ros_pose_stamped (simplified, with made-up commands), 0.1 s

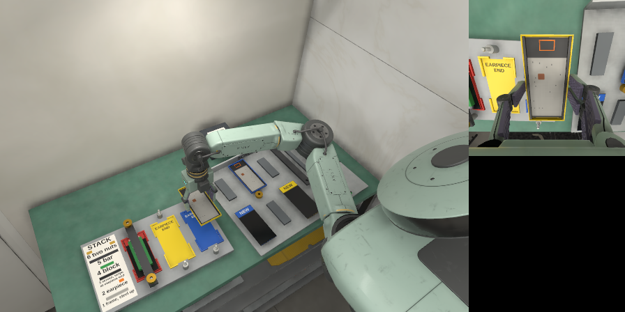R 659 194 96, 0 0 -100, 0 -100 0, 75. Base. Camera 62 479 1021, 56 -39 -73, -53 -84 4
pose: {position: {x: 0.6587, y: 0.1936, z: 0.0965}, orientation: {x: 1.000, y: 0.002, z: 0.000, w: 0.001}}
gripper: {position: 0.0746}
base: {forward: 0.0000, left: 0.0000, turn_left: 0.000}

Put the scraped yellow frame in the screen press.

pose: {position: {x: 0.6409, y: 0.2446, z: 0.0945}, orientation: {x: 1.000, y: -0.007, z: 0.001, w: -0.003}}
gripper: {position: 0.0723}
base: {forward: 0.0000, left: -0.0001, turn_left: 0.000}
